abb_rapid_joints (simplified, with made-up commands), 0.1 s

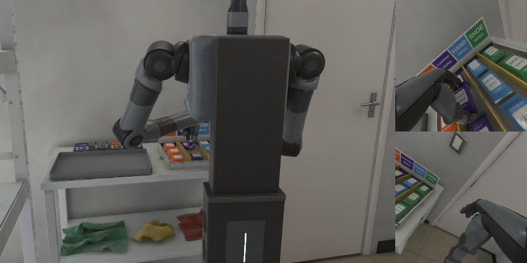R joints 9 -3 14 143 3 -115 -10, 424 -315 252, 0 0 -100, 100 0 0, 96, tips 17 -13 122, 29 106 123, 6 107 125, -18 107 121. L joints 17 28 -48 110 -1 -82 63, 525 83 69, 0 0 -100, -99 -12 0, 57, tips 16 -9 124, 27 -83 125, 6 -83 125, -13 -41 65. Torso joints 759. Base. Camera -1057 233 511, 97 -10 -24, -10 -99 2
T_ROB_R: MoveAbsJ [8.9,-2.8,13.9,143.3,3.1,-114.6,-10.1], v10, fine, tool0;
T_ROB_R: g_MoveTo 96.0;
T_ROB_R: Set_thumb [16.8,-12.7,121.9];
T_ROB_R: Set_index [29.1,106.0,123.5];
T_ROB_R: Set_middle [5.6,107.0,124.6];
T_ROB_R: Set_ring [-18.0,106.8,121.1];
T_ROB_L: MoveAbsJ [17.4,27.7,-48.0,110.2,-1.3,-82.1,63.5], v10, fine, tool0;
T_ROB_L: g_MoveTo 57.4;
T_ROB_L: Set_thumb [16.4,-9.0,123.8];
T_ROB_L: Set_index [26.8,-82.7,124.7];
T_ROB_L: Set_middle [5.6,-83.2,125.0];
T_ROB_L: Set_ring [-13.2,-40.6,65.5];
Set_torso [758.5];
Set_base [0.0,0.0,0.0];

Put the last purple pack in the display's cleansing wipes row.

T_ROB_L: MoveAbsJ [17.4,27.7,-47.9,110.2,-1.3,-82.1,63.5], v10, fine, tool0;
T_ROB_L: g_MoveTo 54.0;
T_ROB_L: Set_thumb [16.7,-11.9,123.9];
T_ROB_L: Set_index [26.9,-81.1,124.7];
T_ROB_L: Set_middle [5.6,-81.8,124.8];
T_ROB_L: Set_ring [-13.2,-40.6,65.1];
Set_base [0.1,0.0,0.0];
